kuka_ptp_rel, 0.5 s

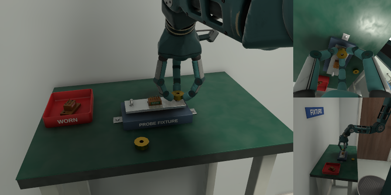R joints -44 6 89 -18 -59 -152, 388 256 61, 0 0 -100, -94 -34 0, 26, tips 0 -22 153, 19 11 153, -18 10 153. Torso joints 803. Base. Camera -102 129 326, 81 34 -48, 37 -93 -4

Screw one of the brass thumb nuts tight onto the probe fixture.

PTP_REL {A1 -6.05, A2 7.68, A3 -10.45, A4 -22.53, A5 -24.79, A6 51.99}
GRIP(7.3)
SET_thumb({thumb_x 0.0, thumb_y 18.2, thumb_z -13.9})
SET_index({index_x -24.0, index_y -13.9, index_z -21.2})
SET_middle({middle_x 25.0, middle_y -13.9, middle_z -21.9})
